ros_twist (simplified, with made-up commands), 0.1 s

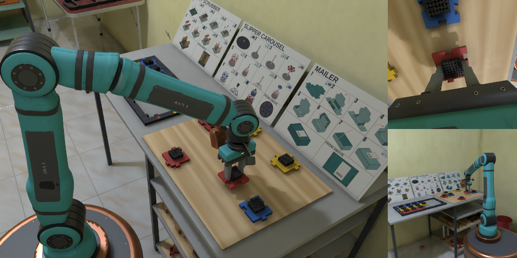R 543 -307 65, 0 0 -100, -99 16 0, 41. Camera -84 -807 893, 52 58 -63, 76 -66 2

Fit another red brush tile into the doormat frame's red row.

twist: {linear: {x: 0.024, y: 0.268, z: 0.037}, angular: {x: -0.01, y: 0.01, z: -1.06}}
gripper: {position: 0.031}
